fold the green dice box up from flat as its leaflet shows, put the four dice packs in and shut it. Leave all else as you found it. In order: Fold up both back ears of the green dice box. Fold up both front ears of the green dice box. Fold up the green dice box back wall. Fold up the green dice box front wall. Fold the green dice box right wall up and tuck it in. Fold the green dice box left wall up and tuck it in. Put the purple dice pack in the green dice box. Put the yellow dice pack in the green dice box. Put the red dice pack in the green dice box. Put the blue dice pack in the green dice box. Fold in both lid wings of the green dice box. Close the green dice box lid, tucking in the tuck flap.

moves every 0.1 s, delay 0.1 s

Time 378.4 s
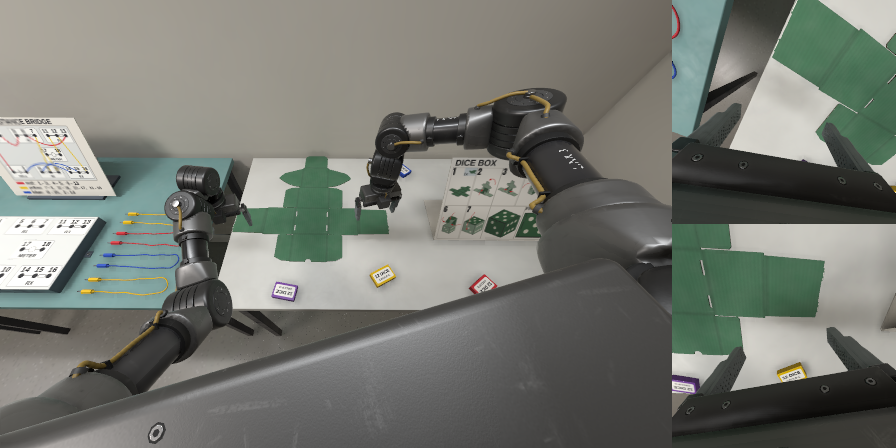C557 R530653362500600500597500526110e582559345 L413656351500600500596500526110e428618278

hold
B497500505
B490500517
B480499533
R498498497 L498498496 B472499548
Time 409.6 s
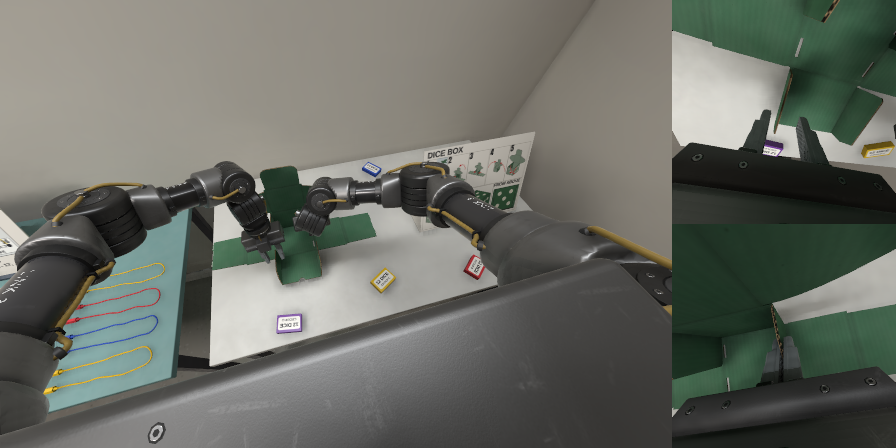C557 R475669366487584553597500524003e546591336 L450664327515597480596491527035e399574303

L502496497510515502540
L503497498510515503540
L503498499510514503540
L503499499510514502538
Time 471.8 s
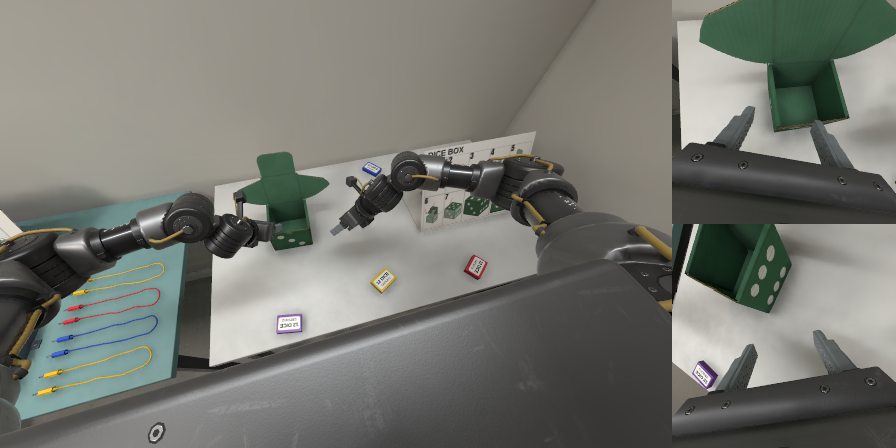C557 R503655351453588511558521579077e595584332 L445644344509578562599502483076e376583284

R515507485503482496500 L509491467498519501500e483491489
R516507485503483495500e505493501 L508495467498519501500e484493487
R515507485503483495500 L508499469498519501500
R515506485503482495500 L508503469498519501500
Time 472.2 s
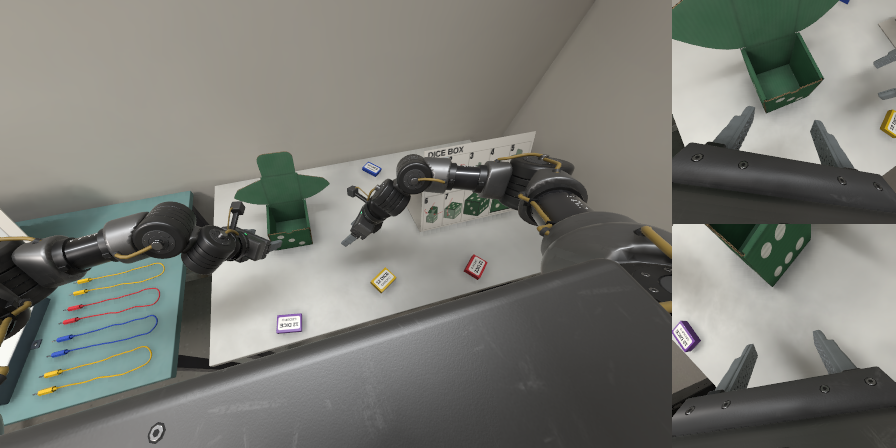C557 R509658345457590504537514592077e598582332 L448640331524579556590503457076e369579279

R516507484503482495500 L508506469499519501500
R516507485503482495500 L508511469499518501500
R515507485503483495500 L507515470498518501500
R515506485503483495500 L507519471498519501500
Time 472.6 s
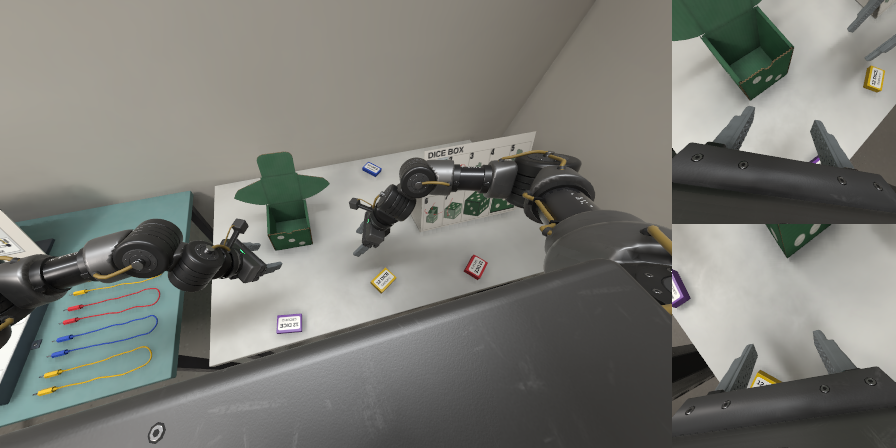C557 R516661338463593498512507599077e600581332 L452643318536581546576504435076e364582272

R515506485503482495500 L507521471498519501500
R515507485503482495500 L507523471499518501500
R516507485503483495500 L508523472499518500500
R516507485503483495500 L508523471498519500500e500509491
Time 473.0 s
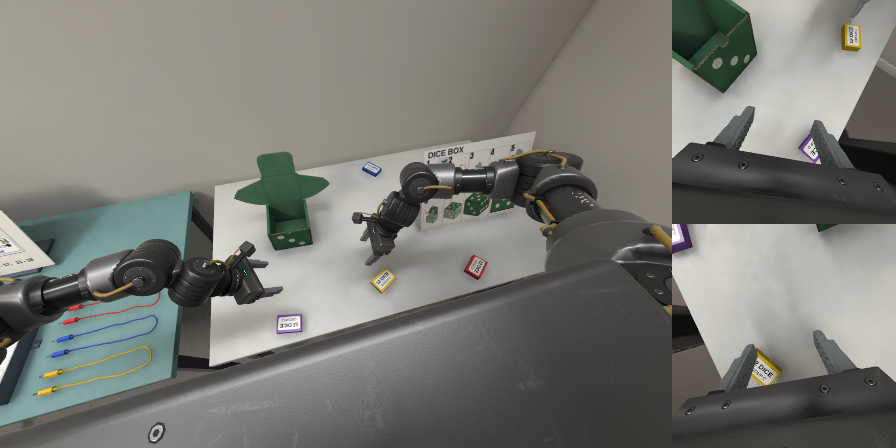C557 R522663332471596493487503599077e600580331 L455651305545583533555503417076e362587265

R516507484503482495500 L507523471498519501500e502507495
R515507485503482495500 L507524472499518501500e503508496
R515506485503482495500 L507523471499518501500e505510497
R515506485503483495500 L507523471498518501500
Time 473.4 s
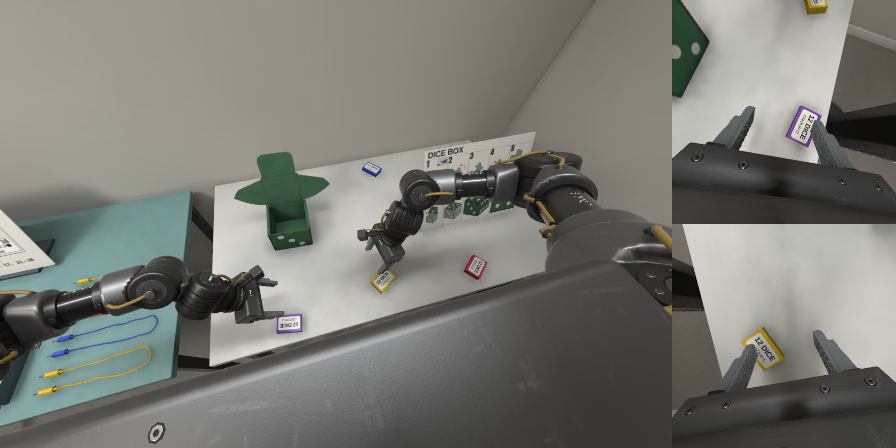C557 R529666325480598492462500592077e600580331 L458661293552584518531502405076e363591262

R516507484503482495500 L507522472498517501500
R515507484502482495500 L504514483499511501500
R514506486502484495500
R509504491502490497500
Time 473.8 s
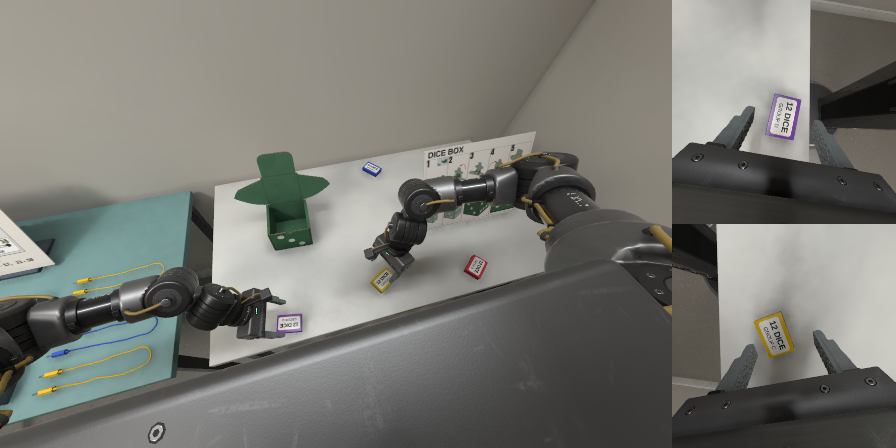C557 R535669319489599492439500580077e600581331 L460669283553585505509500400076e366595262

R504502497501496499500
hold
R500499500
hold
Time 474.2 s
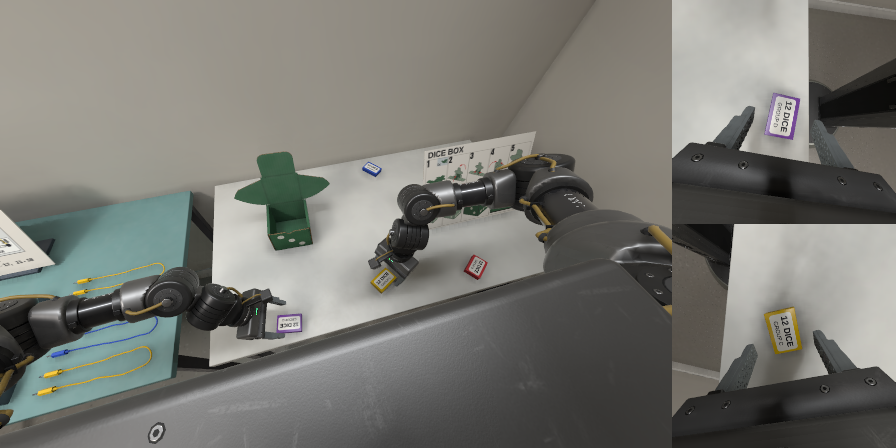C557 R538670317492599493432500574077e600582331 L460669283553585504508500400076e366595262

hold
L500500499
R500500499 L501499498
R500500498
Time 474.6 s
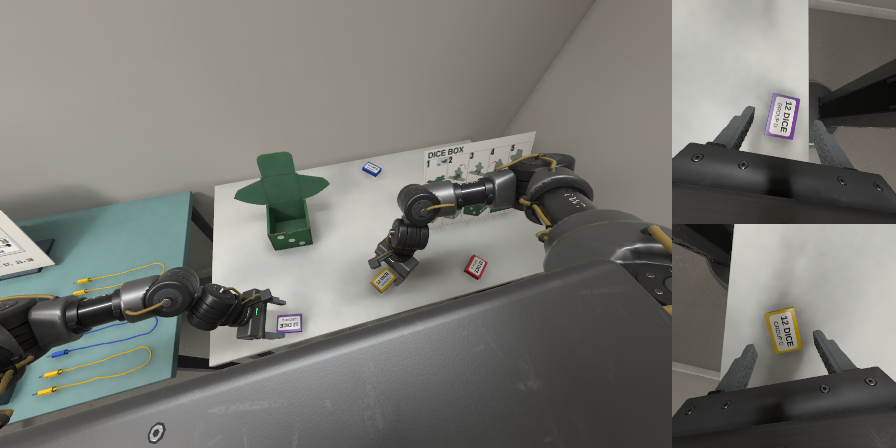C557 R537670317492599493432500574077e599581331 L460669283553585504508500400076e366595262

hold
hold
hold
L497517499
L496532499500501500500
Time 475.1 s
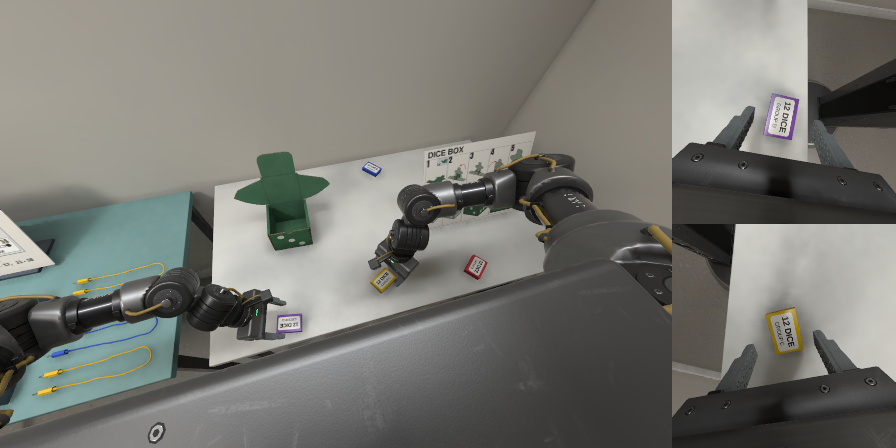C557 R537670316492599493432500574077e599582331 L461669282553585504508500400076e366595262

L496535498
L498526500
L499515500
hold
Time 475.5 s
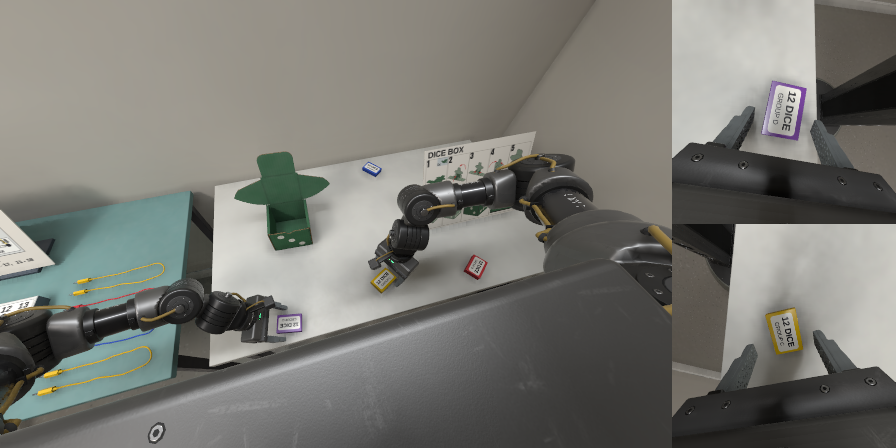C557 R538670316492599493432500574077e600582331 L459682282553585503507500400076e368601258

hold
L500499499500500500460
L500500500500500500460
L500500500500500500460
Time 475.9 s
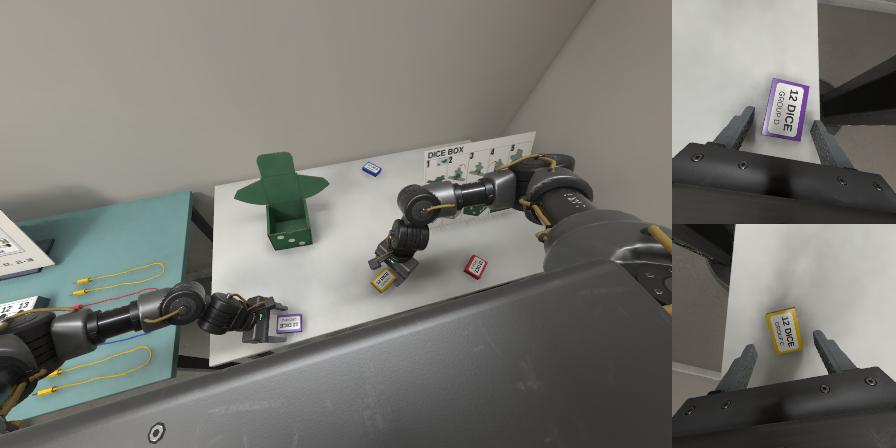C557 R537670316492599493432500574077e599582331 L459683282553585504507500400076e368601257

L500500500500500500460
L500500500500500500460
L500500500500500500490
L500500500500500500490
L500500500500500500490
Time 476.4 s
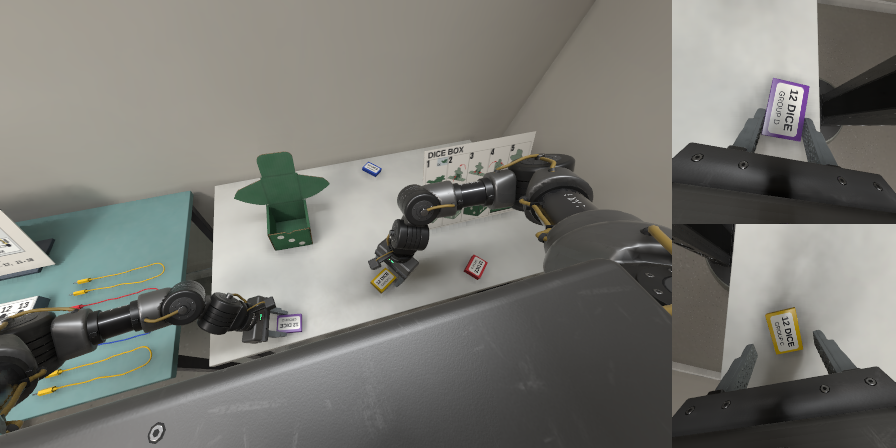C557 R537670316492599493432500574077e599582331 L459683282553585504507500400049e368601257

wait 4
L500479500
L500460502500498500500e490480511
Re499496502 L500460512499494502500
L500471521497490503500
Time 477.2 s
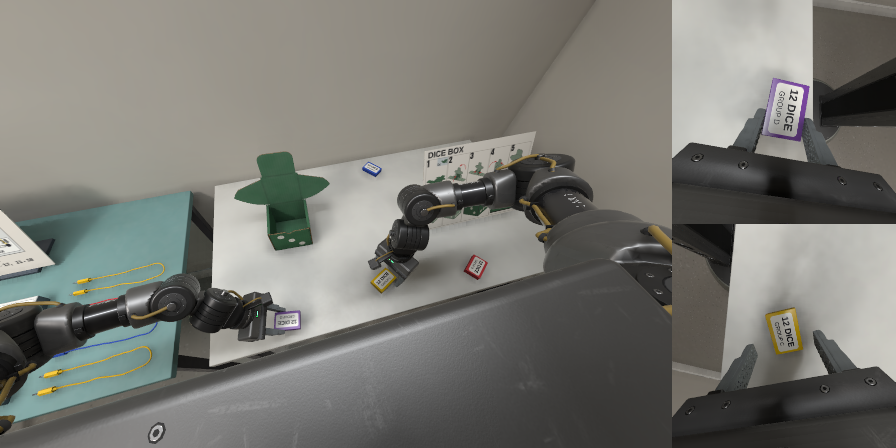C557 R538670316492599493432500574077e600582331 L459673283553585505509500400049e366597259

L500480529496486504500
L500486532495484504500
L499488534495483505500
L499489533495483505500
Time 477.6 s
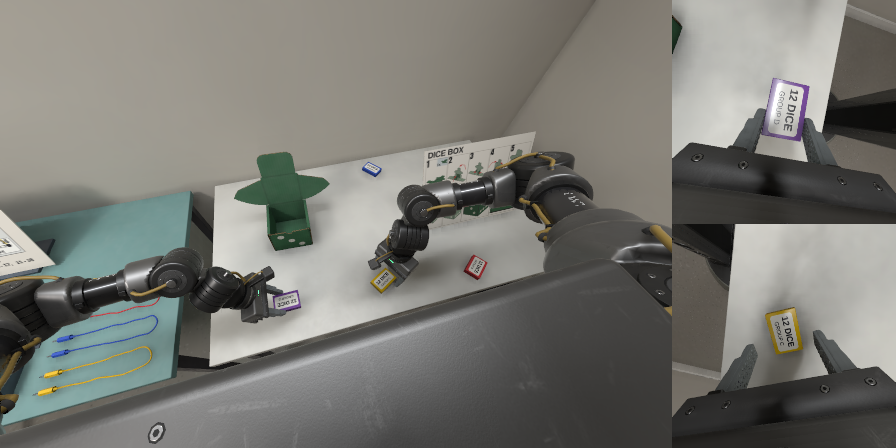C557 R537670316492599493432500574077e599581332 L459665295546588510530495405049e368592269

L499489533496483505500
L499489533496484505500
L499488534495484505500
L499488533495483505500
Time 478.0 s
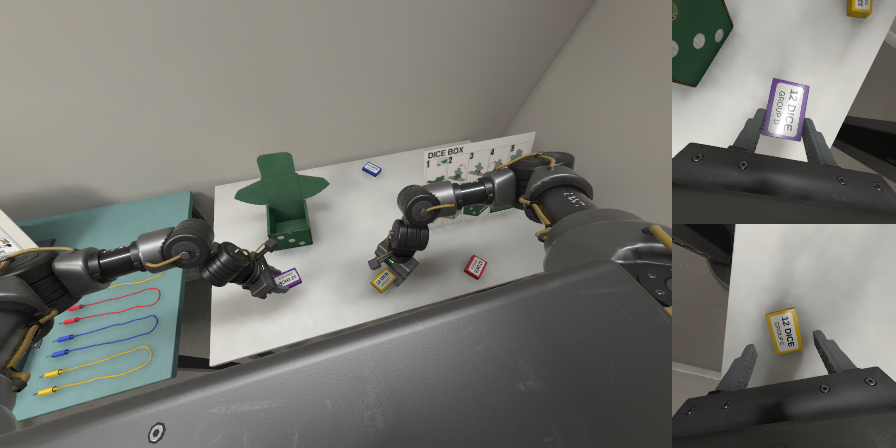C557 R537670316492599493432500574077e599581332 L458661309537592514552492415049e374587280

L500489533496483505500
L499489533496483505500e521483526
L499489533495483505500
L499488533495483505500
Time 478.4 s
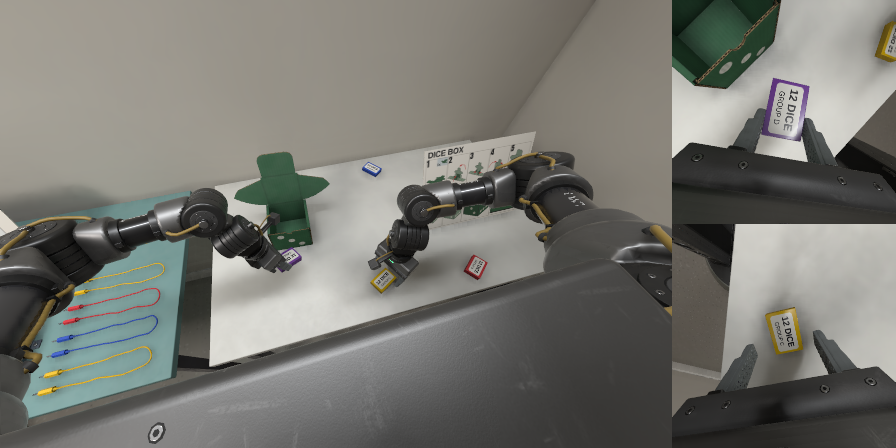C557 R537670316492599493432500574077e599581332 L458655325525596515575491434049e385579293

L499488533496483505500e525481523
L499489533496484505500e525473524
L499489533496484505500e528467525
L499488533496483505500e530469523
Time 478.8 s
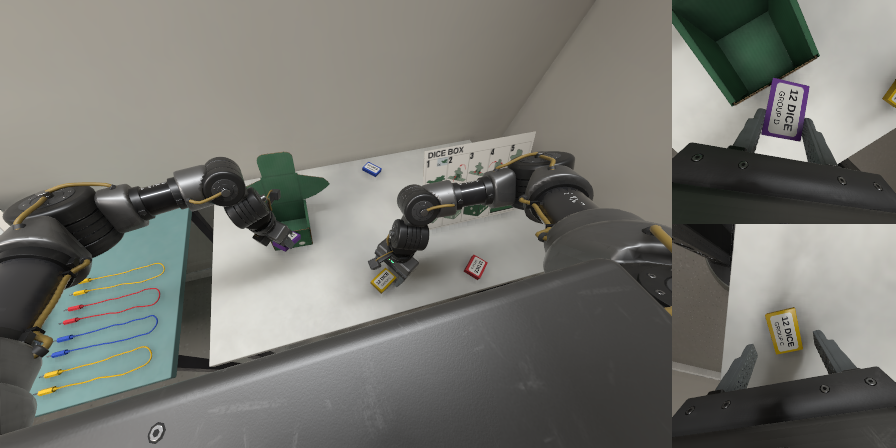C557 R538670316492599493432500574077e599581332 L458651337516598514587492452049e392572300

L499488533496483505500e533470521
L499488533495483505500e536476518
L499488534496483505500e538482515
L499489531496484505500e540485513
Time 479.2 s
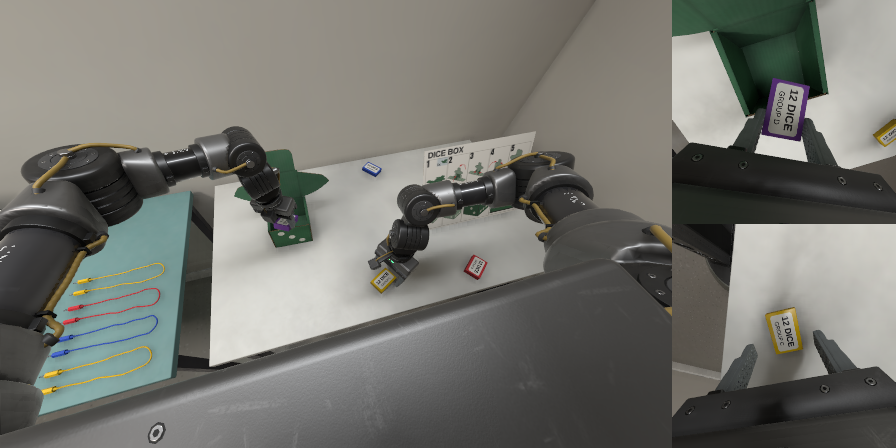C557 R537670316492599493432500574077e599581332 L457647351506599509597497475049e406560309

L499493519498490503500e526490508
hold
L499500500
hold
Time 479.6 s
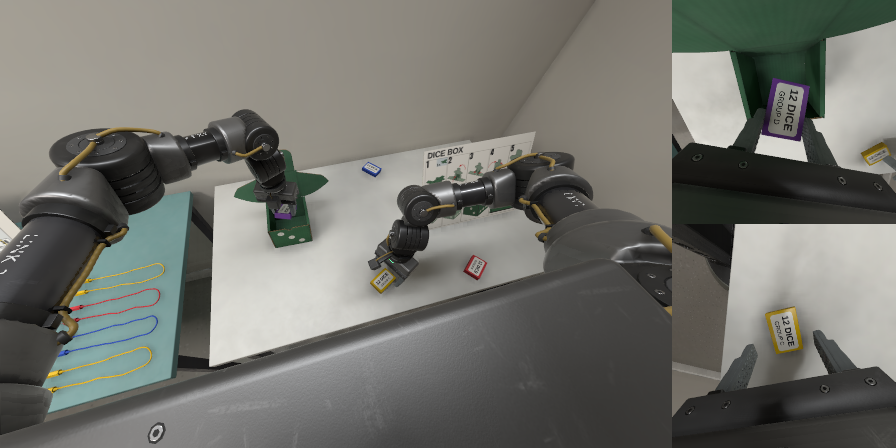C557 R537670316492599493432500574077e599581331 L457645358501600507599500487049e416556312

hold
L499503510
L498508519
L498519517
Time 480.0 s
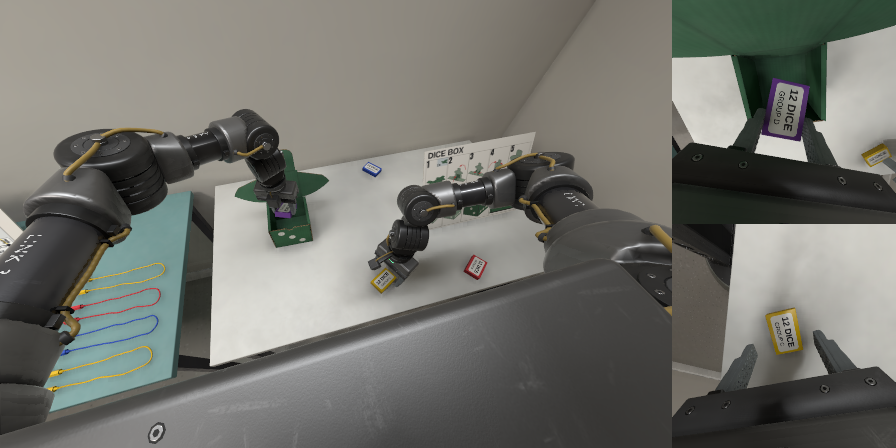C557 R538670316493599493432500574077e599581332 L457645361502600507599499487049e418557313

L499530510
L498539504
L499544501
L500546499
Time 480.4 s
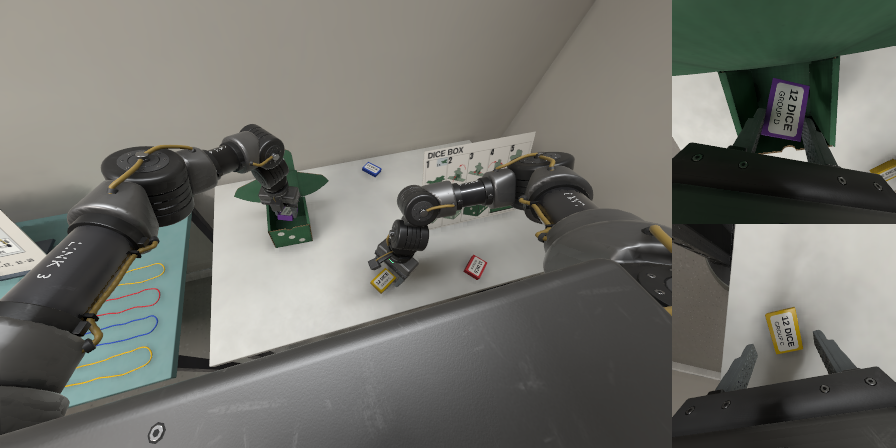C557 R537670316492599493432500574077e599581332 L456659365501600507599499487049e425564312

L500544499
L500534500
L501524500501500501513
L500512500
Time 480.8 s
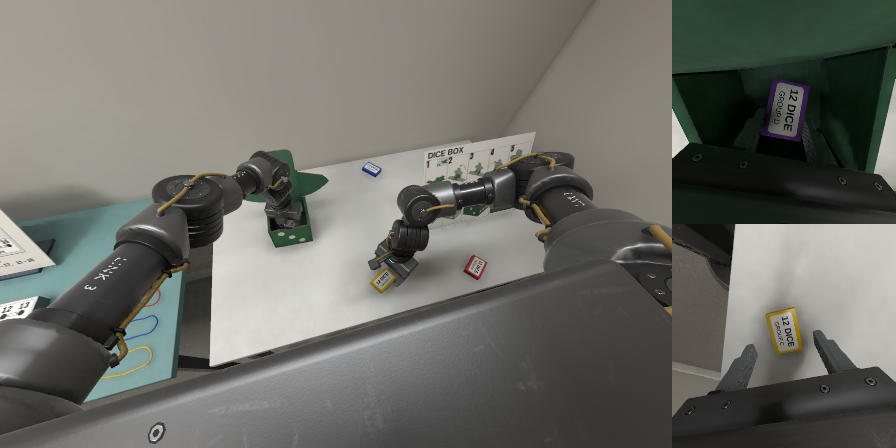C557 R537670316492599493432500574077e599581331 L456675364501600507599500487049e435576309

L500504500500500500500
hold
L500500500
hold
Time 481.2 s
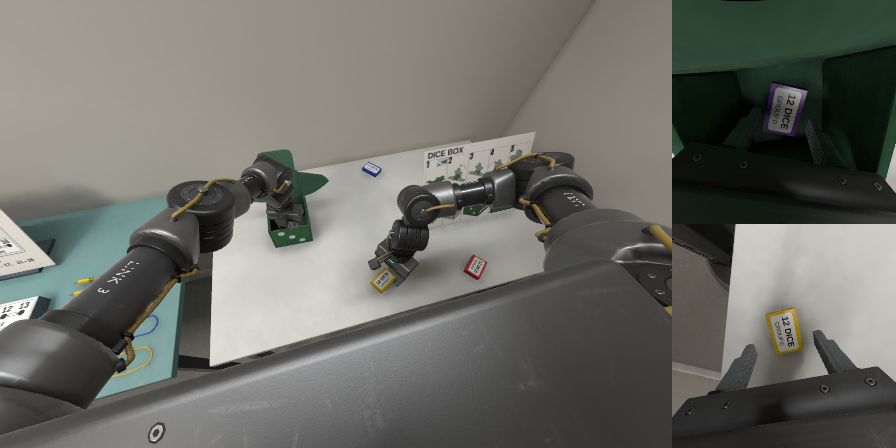C557 R537670316492599493432500574077e599581332 L456677365501600507599500487062e439578308

hold
hold
R500516500 L499478499
R500532500 L500454499e461466513
R500534499 L499441501e463458513
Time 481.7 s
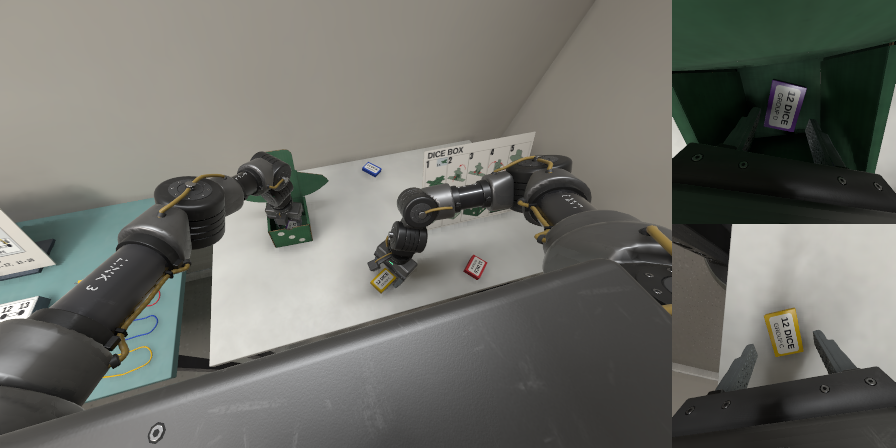C557 R537675316492599492432500574077e599582331 L456671364501600507599500487062e436577309

R499526499500500500460 L497444499e470461507
R500514500501500500460 L489446498505501499500e454465501
R501505500501500500460 L479450495510503498500
R499499500500501500460 L469453494513504496500
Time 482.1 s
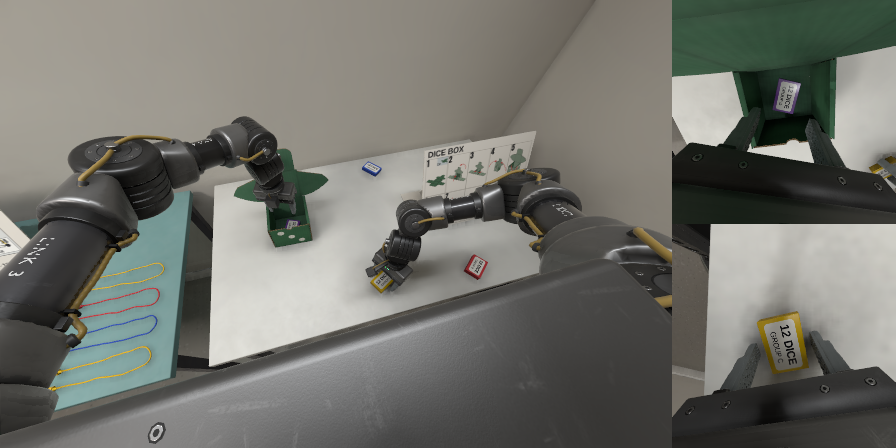C557 R537683316493599493432500574061e597588328 L453648364501599513599500486062e418560312

R498499499500501500460 L464456493514503496500
R499499500500500500490 L463456493516503496500
R500500500500500500490 L464456493516504496500e438480468
R501500500500500500490 L465458493516504496500e442480464
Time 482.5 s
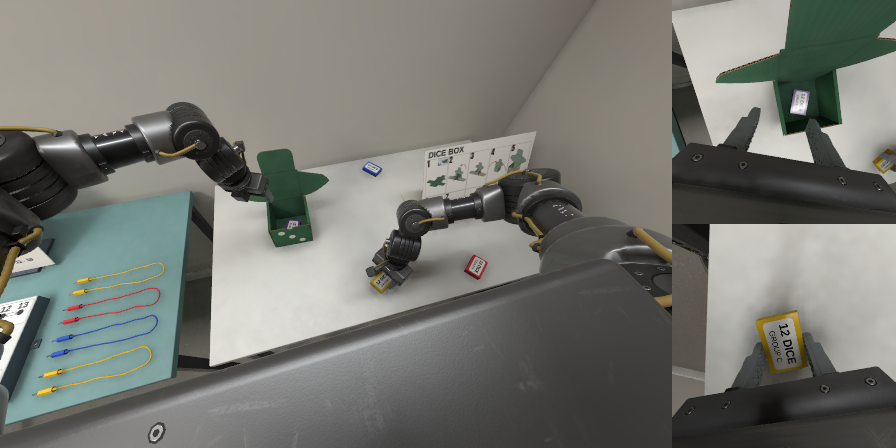C557 R538683316493599492433501574049e599589328 L439629361508594534598499481062e390550304

L465458493516504496500e446484460
L464458493516504496500e449489456
L463457494516504497500e454492454
L463457494516504497500
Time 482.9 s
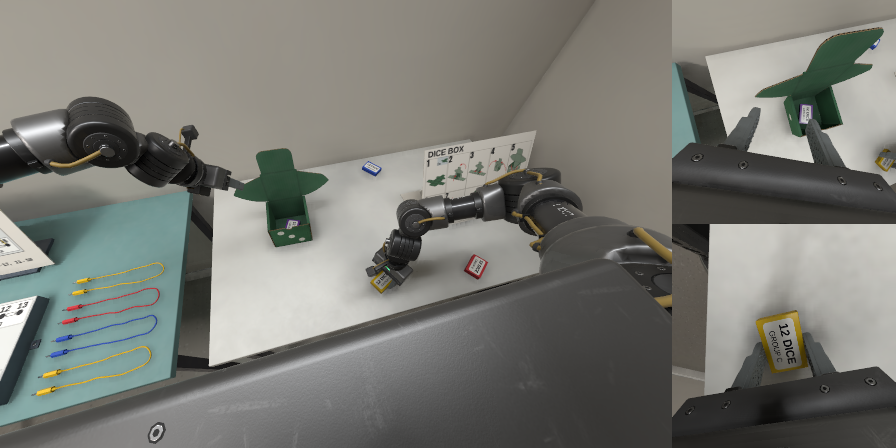C557 R537683316493599493433501574049e598589328 L423611359515583554597499475062e367543287

L467461493515504497500
L479474496509502498500
L493490499503501499500
hold
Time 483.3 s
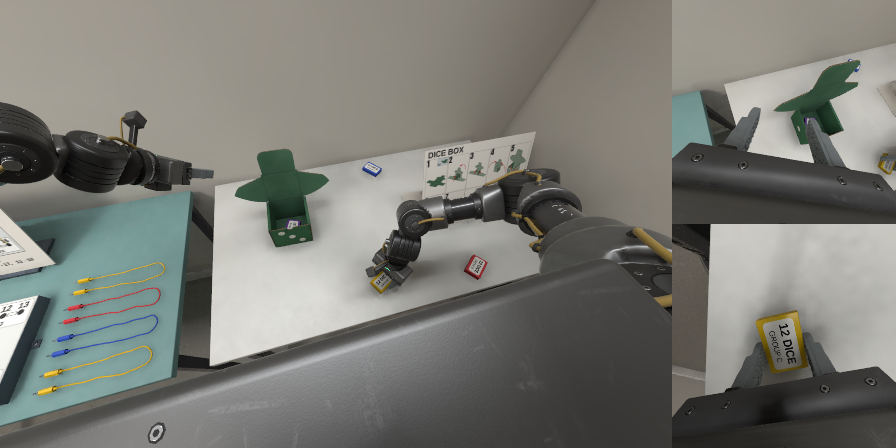C557 R538683317493599493433501574049e599589329 L412598357520572567596500471062e353542270

hold
hold
hold
R499499499 L499500498
